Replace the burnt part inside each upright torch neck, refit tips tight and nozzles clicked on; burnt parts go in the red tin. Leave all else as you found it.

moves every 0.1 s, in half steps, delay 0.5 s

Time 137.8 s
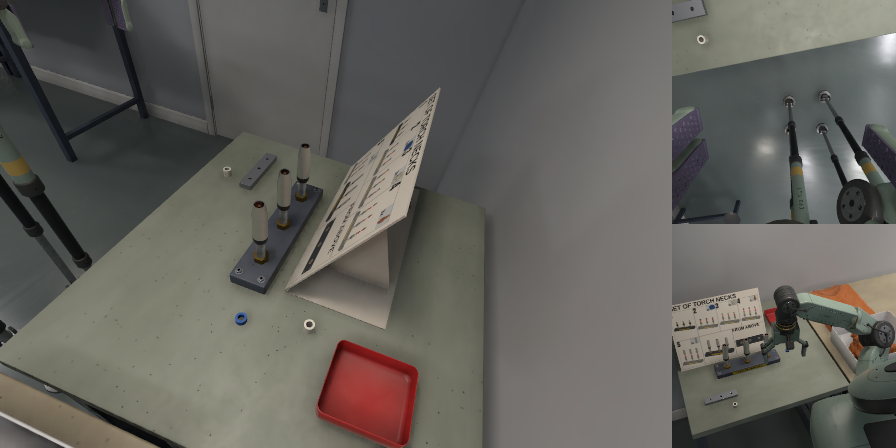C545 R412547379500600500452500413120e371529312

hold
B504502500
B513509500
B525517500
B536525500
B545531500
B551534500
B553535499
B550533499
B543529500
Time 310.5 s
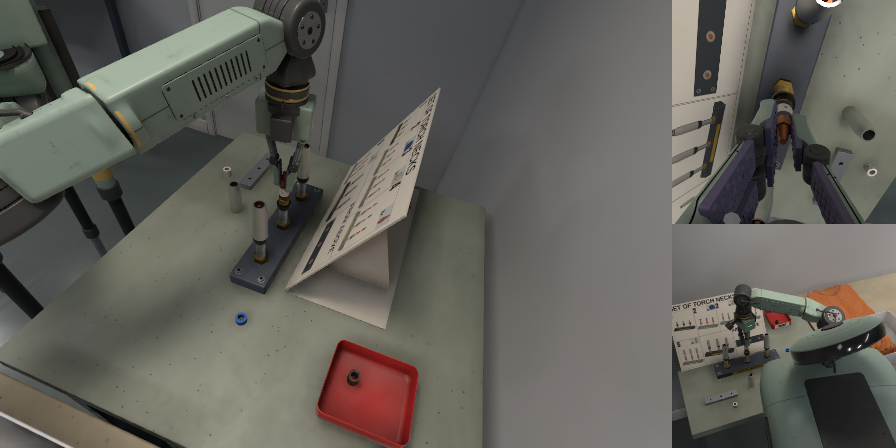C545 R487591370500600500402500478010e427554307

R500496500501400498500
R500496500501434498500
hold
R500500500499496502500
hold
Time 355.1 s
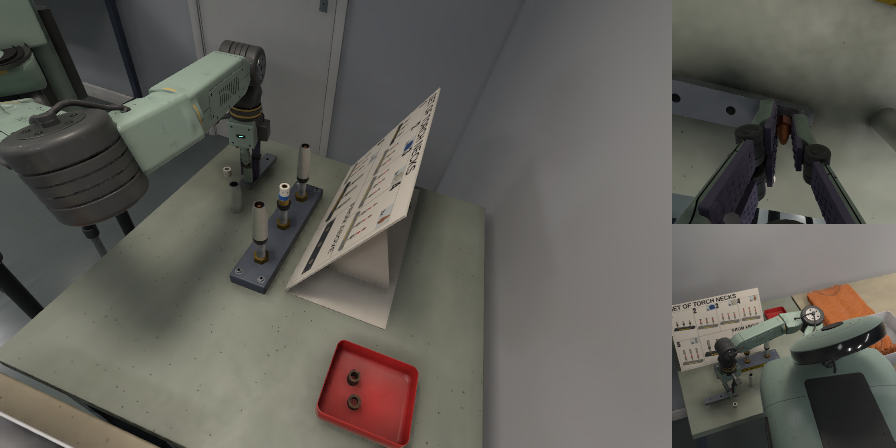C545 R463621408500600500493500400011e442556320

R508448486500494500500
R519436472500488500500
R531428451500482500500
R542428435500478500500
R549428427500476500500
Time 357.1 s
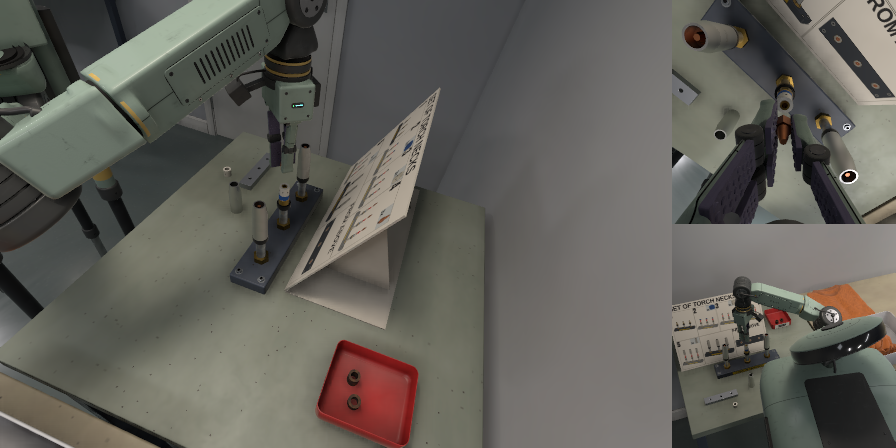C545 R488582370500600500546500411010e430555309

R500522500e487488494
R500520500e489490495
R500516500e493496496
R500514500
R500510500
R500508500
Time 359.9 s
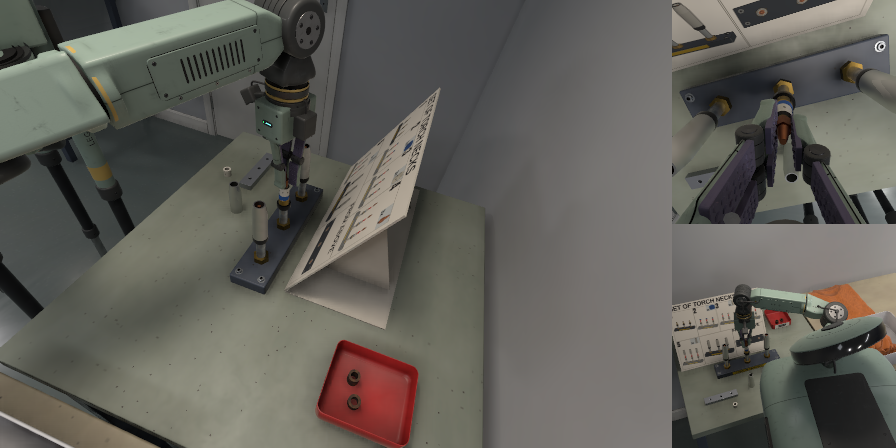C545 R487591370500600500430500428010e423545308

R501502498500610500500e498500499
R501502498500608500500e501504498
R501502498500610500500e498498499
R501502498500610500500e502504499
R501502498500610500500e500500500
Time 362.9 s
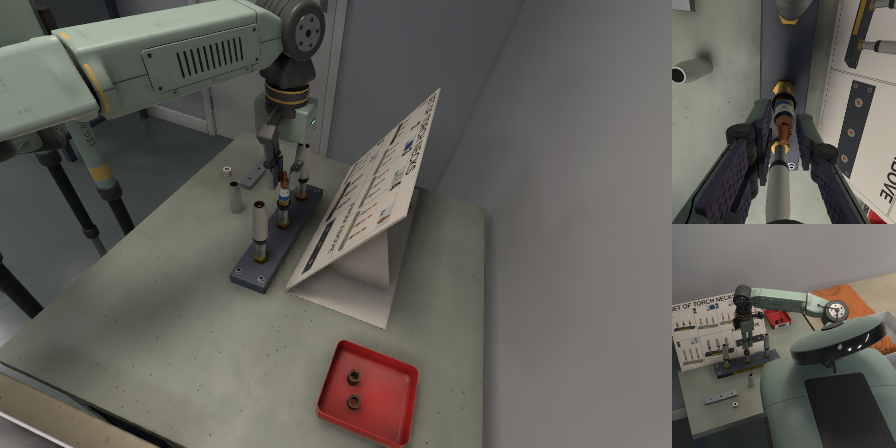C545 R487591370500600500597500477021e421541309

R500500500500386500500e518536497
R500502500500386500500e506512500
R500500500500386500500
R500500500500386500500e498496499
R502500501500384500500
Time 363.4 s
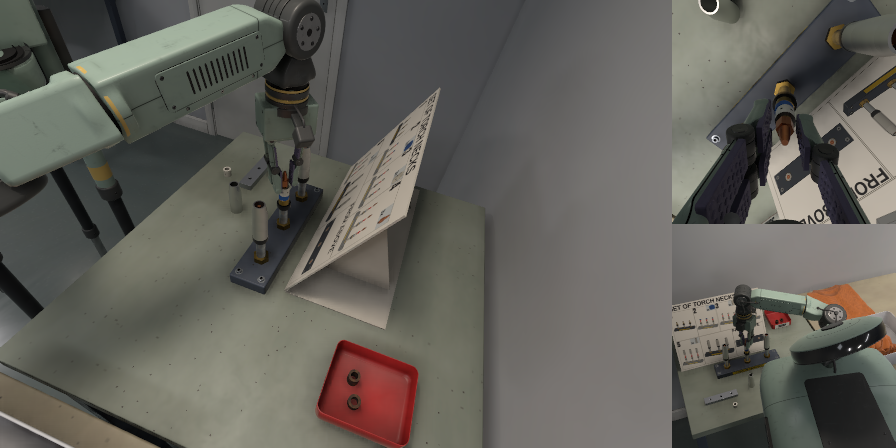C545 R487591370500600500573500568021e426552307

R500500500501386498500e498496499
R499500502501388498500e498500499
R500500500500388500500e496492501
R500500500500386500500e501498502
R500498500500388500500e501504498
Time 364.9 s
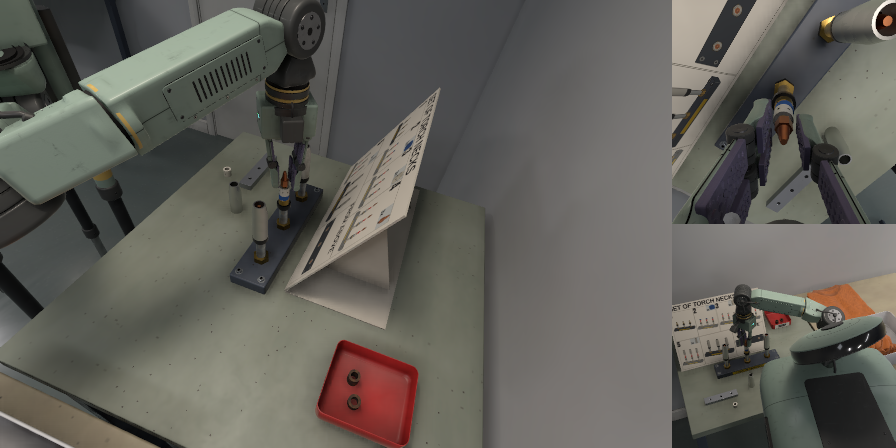C545 R488591370500600500419500441021e427554307

R500500500500394500500
R500500500500430500500
hold
hold
R500498500500500500479
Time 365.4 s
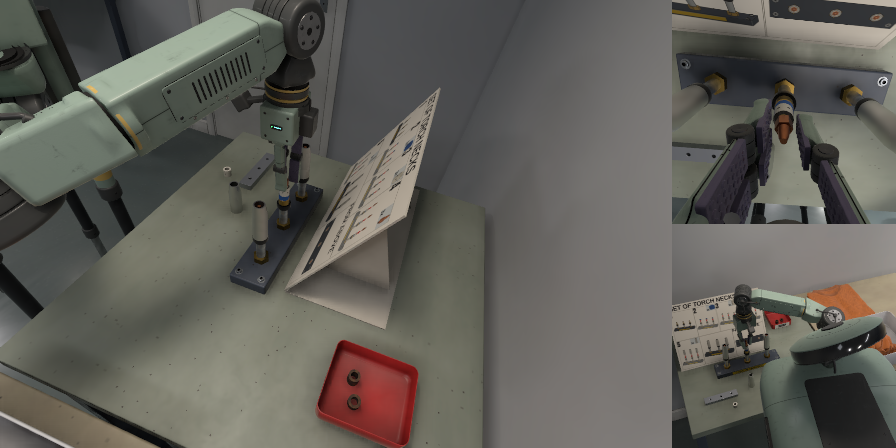C545 R488591370500600500506500400021e427554307

hold
R500500500
hold
hold
hold
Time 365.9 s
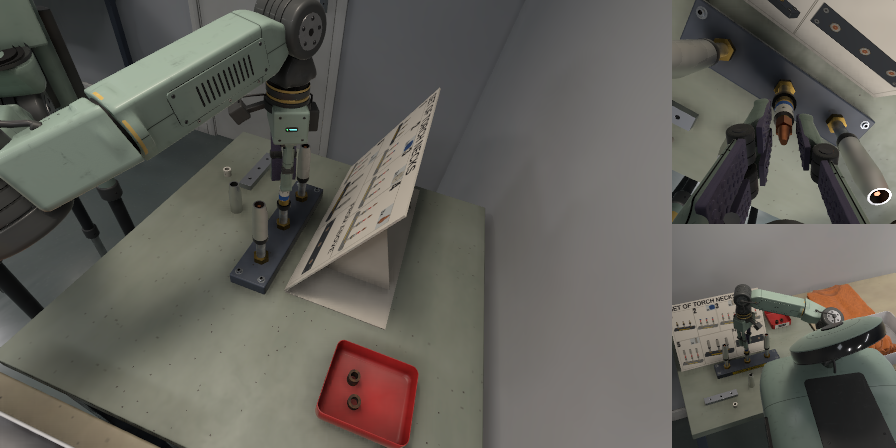C545 R488591370500600500527500404021e428556307

hold
hold
R500500500500508500500
R499500502500546500500
R499500502500586500500e483464501
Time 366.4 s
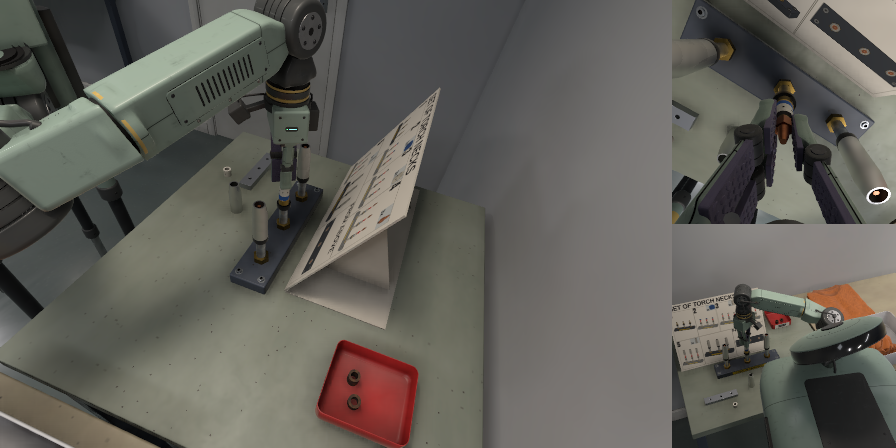C545 R488591370500600500527500404011e428556307

R499500502500608500500
R500500500500616500500
R500500500500614500500
R500500500500616500500e491482504
R500500500500614500500
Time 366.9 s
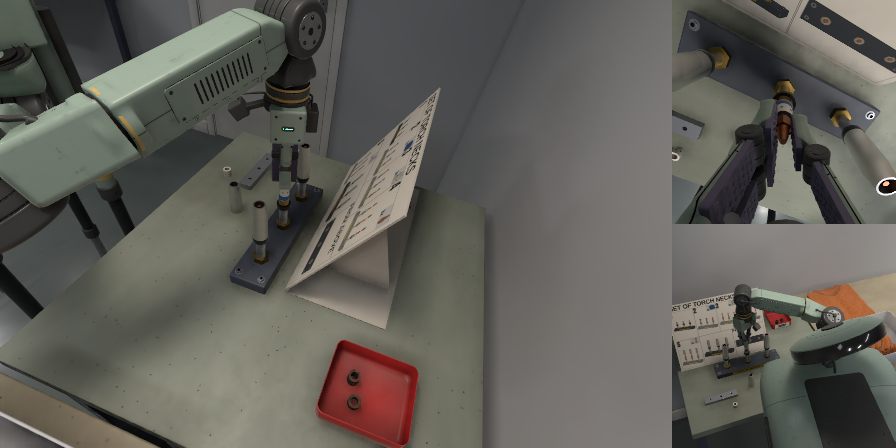C545 R488591369500600500498500400010e426553307

R500500500500614500500e500502500
R500500500500614500500e502506499
R502500501500614500500e506508500
R500500500500616500500e499496502
R500500500500612500500e500502500
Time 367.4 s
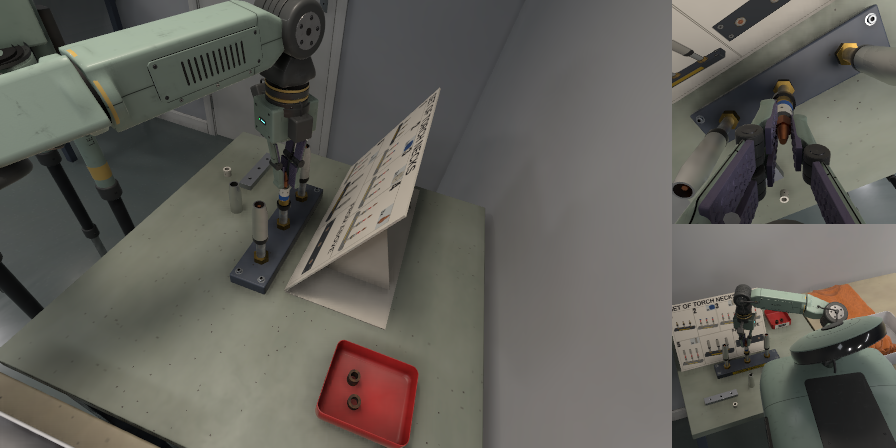C545 R487591370500600500413500451010e423545308

R500500500500614500500e499496502
R500500500500614500500e502502501
R500500500500616500500e499494502
R501500498500616500500e500500500
R501500498500614500500e502506499
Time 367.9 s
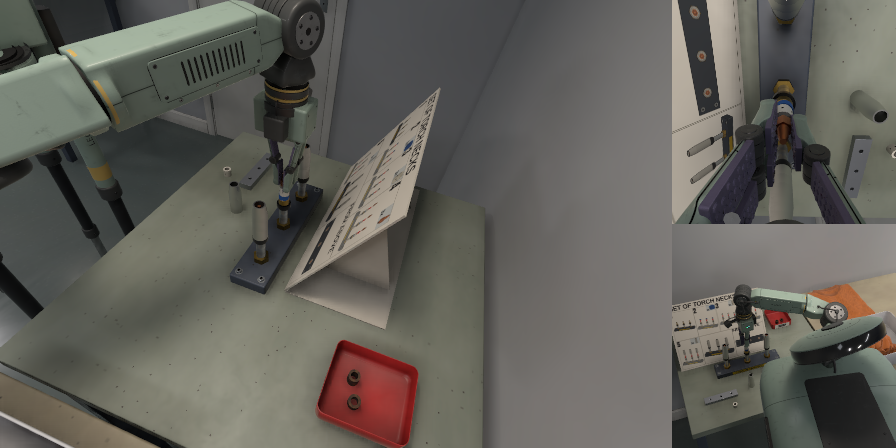C545 R487591370500600500412500548010e423545308

R501500498500614500500e502506499
R500500500500614500500e502502501
R500500500500614500500e498494501
R500500500502616501500e500500500
R498500499502616501500e498498499
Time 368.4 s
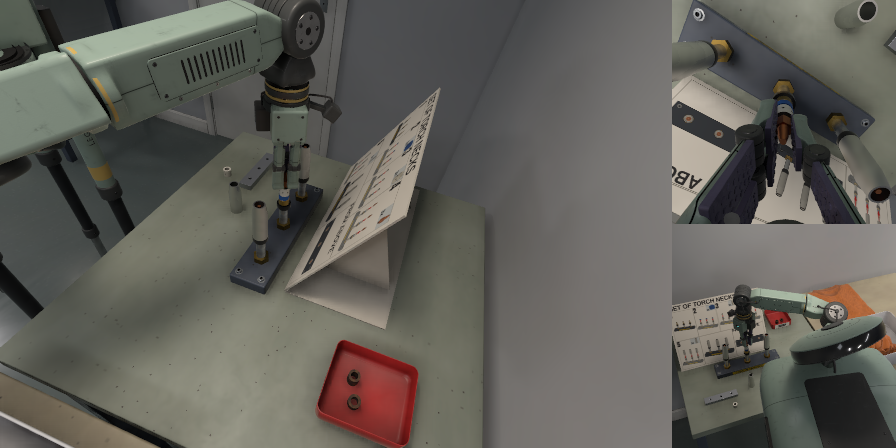C545 R488591370500600500505500600010e423545308

R498500499500614500500e500500500
R498500499500614500500e498496501
R498500499502614501500
R498500499502606501500e498494501
R498500499500568500500e505508497
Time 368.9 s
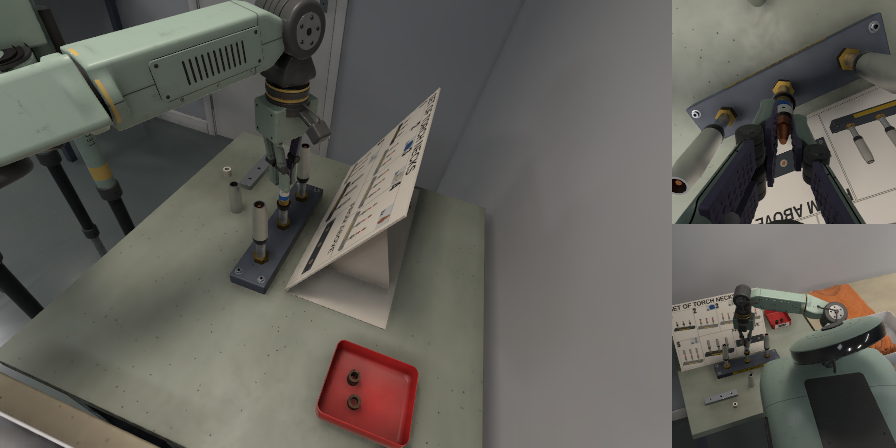C545 R488591370500600500583500556010e423545308

R498500499499526502500
hold
hold
R498500499500500500510
hold
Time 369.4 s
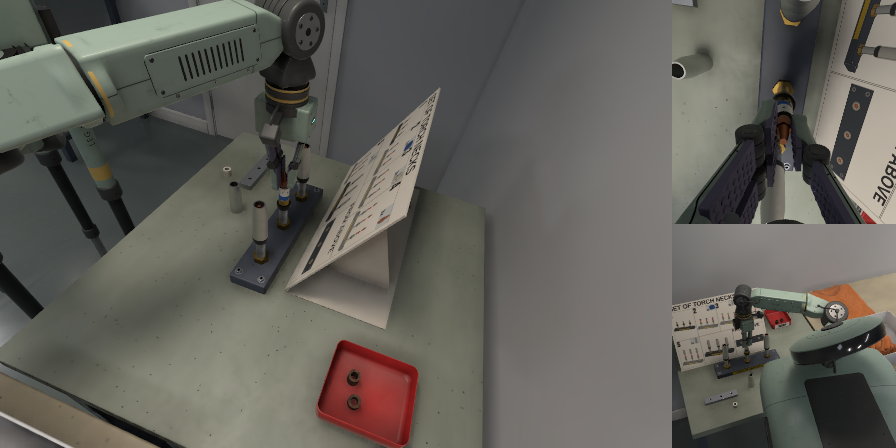C545 R488591370500600500595500469010e422544308

hold
hold
hold
hold
R500500500
hold
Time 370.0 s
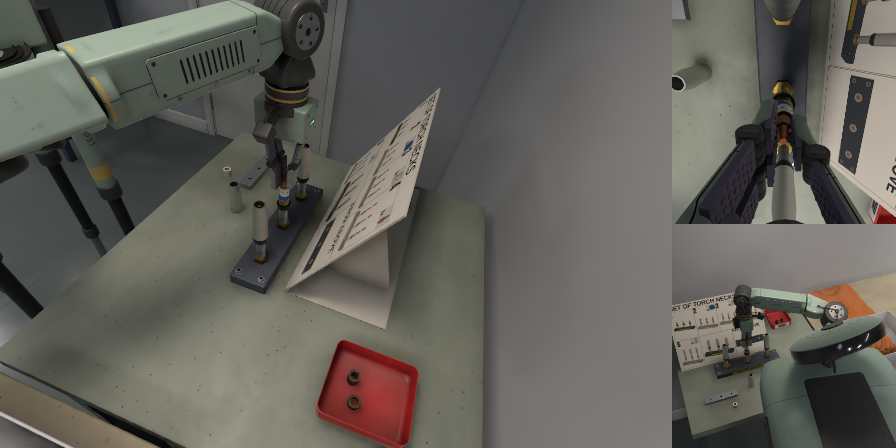C545 R488591370500600500595500468010e422544308

R500500500500492500500
R500500500500456500500
R500500500500414500500
R502500501500392500500
R500500500500386500500e524546497
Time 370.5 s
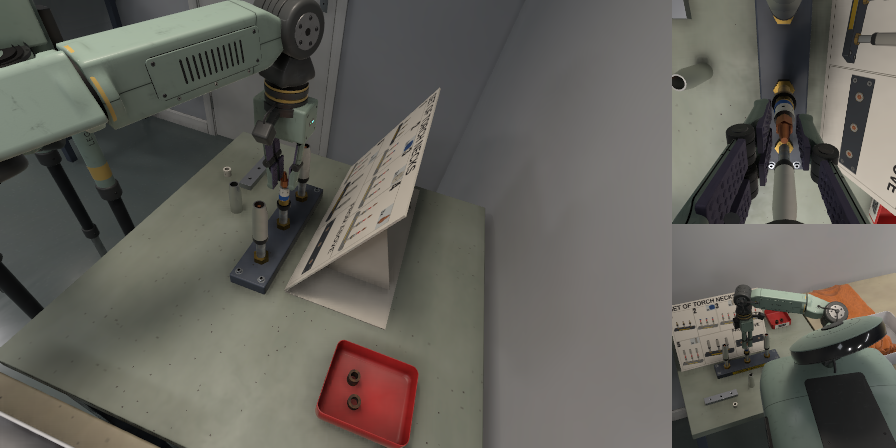C545 R487591370500600500595500469021e422544308

R499500502500388500500e518536497
R500502500500388500500e506512500
R500500500500386500500
R500500500500388500500e499496502
R500500500500388500500
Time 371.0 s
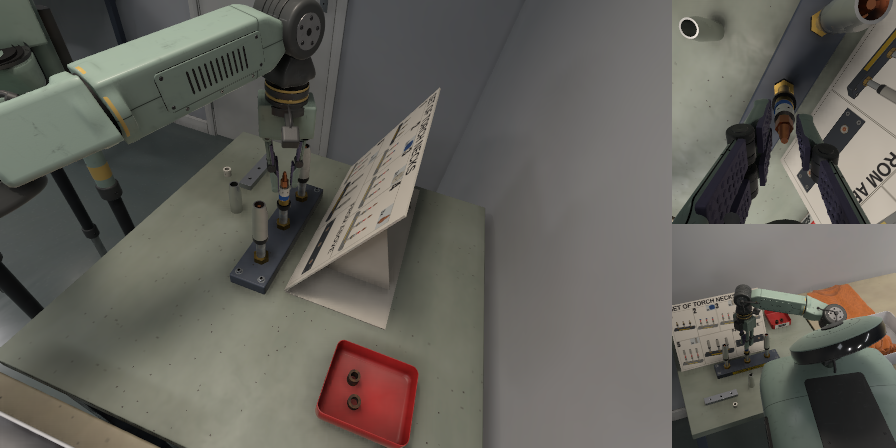C545 R488591370500600500593500538021e426552307

R500500500498388499500e496488501
R500500500500386500500
R500500500500388500500e498496499
R500500500500388500500e498500499
R500500500500386500500e500502500
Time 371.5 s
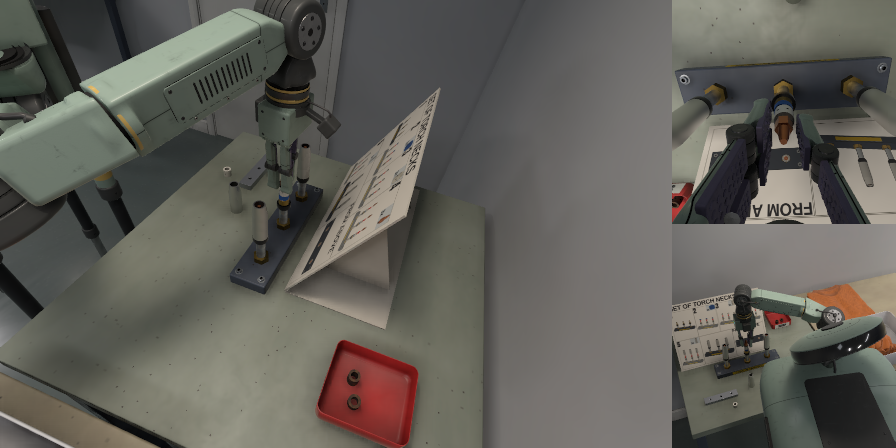C545 R487591370500600500508500600021e427554307

R499500502500386500500e498500499
R500500500500388500500e500500500
R500500500500386500500e496494499
R500500500500386500500
R500500500500386500500e496496499
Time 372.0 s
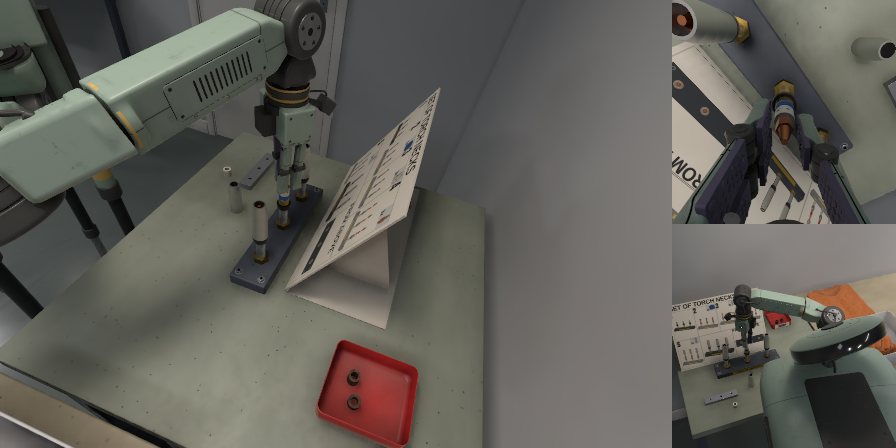C545 R487591370500600500427500568021e427554307

R500500500500386500500e499504498
R501500498500388500500e498498499
R500500500500386500500e502502501
R500500500500386500500e496496499
R499500502500388500500e498498499
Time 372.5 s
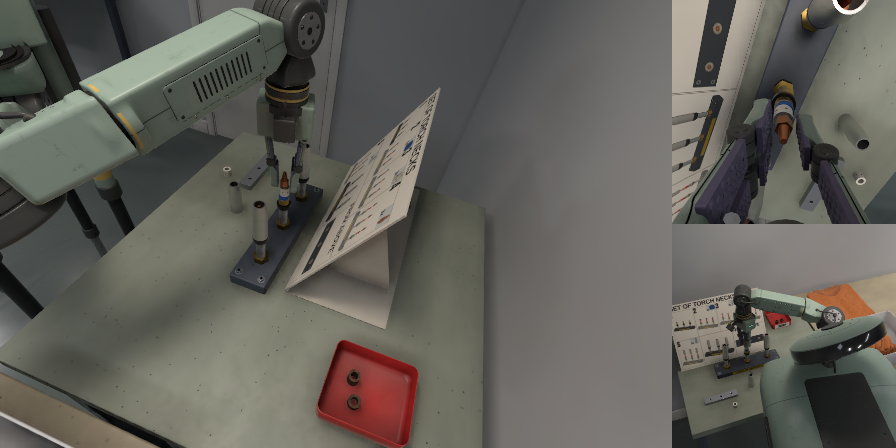C545 R488591370500600500403500474021e427554307

R500500500500386500500e502504501
R500500500500394500500e498496499
R500500500500432500500
R500500500500472500500
hold
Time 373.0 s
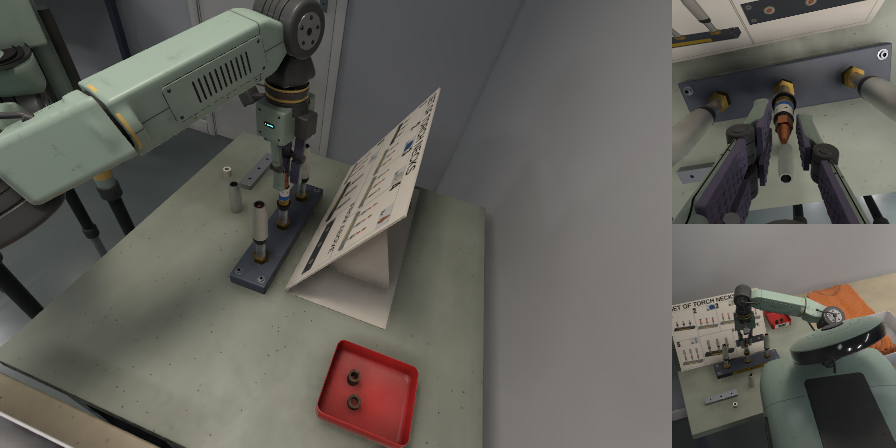C545 R487591370500600500479500402021e427554307

R500500500500500500479
R500500500
hold
hold
hold
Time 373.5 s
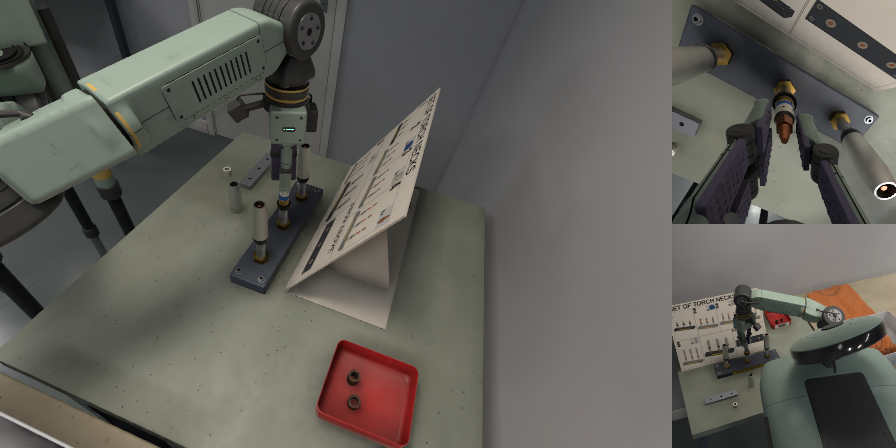C545 R488591370500600500520500402021e427554307

hold
hold
hold
R500500500500508500500
R500500500500544500500
